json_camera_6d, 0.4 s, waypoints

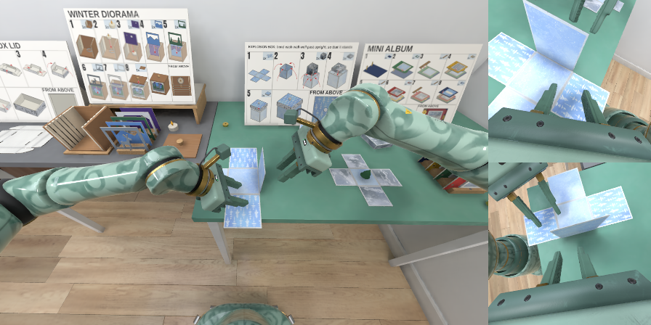R 101 25 431, -48 56 67, 5 -75 66, 30. L -12 85 444, 63 34 70, 31 72 -62, 48. Base. Head 0 49. Camera 1263, 0 -66 -75
{"right": {"position": [0.101, 0.025, 0.431], "rotation": [-0.876, -0.348, -0.334, 0.046, -0.749, 0.660], "gripper": 0.030}, "left": {"position": [-0.012, 0.085, 0.444], "rotation": [0.713, -0.611, -0.345, 0.311, 0.716, -0.625], "gripper": 0.048}, "base": [0.000, 0.000, 0.000], "head": [-0.002, 0.849]}

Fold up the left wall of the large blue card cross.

{"right": {"position": [0.093, 0.070, 0.420], "rotation": [-0.895, -0.433, -0.105, 0.270, -0.716, 0.644], "gripper": 0.022}, "left": {"position": [-0.078, 0.046, 0.454], "rotation": [0.816, -0.437, -0.378, 0.097, 0.749, -0.655], "gripper": 0.088}, "base": [0.000, 0.000, 0.000], "head": [-0.005, 0.849]}
